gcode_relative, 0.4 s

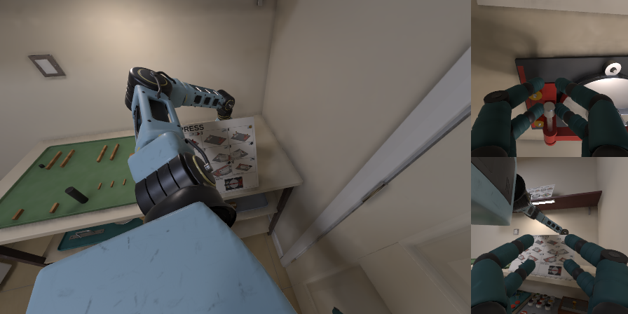R 244 -41 970, -7 86 50, 100 5 6, 36, tips 19 -26 131, 19 26 131, -19 26 131, -19 -27 131. L 330 675 900, 4 20 -98, -98 21 0, 12, tips 18 14 131, 19 -14 131, -19 -14 129, -19 13 130. Base. Head 63 46. Camera 89 74 1412, 31 62 -72, 89 -45 0

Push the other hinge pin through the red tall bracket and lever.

T1 G91 G1 X0.0 Y0.0 Z0.0 A0.0 B0.0 C0.0 S36.7
T2 G91 G1 X1.9 Y9.2 Z-0.2 A0.0 B0.0 C0.0 S12.1
